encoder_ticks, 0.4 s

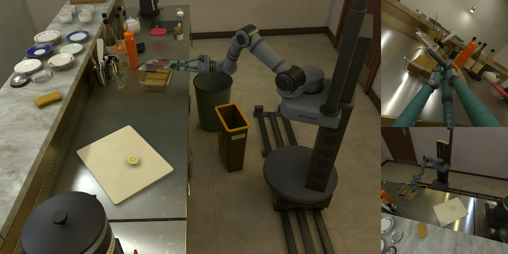R joints -62 86 56 104 114 88 -86, 758 60 875, 97 25 -2, 9 -28 96, 14. Torso joints 581. Base. Camera 23 1463 1807, 32 -68 -66, -92 -38 -5
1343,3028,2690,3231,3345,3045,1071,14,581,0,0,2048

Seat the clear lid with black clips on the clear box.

1340,3029,2697,3226,3347,3045,1055,0,581,0,0,2048
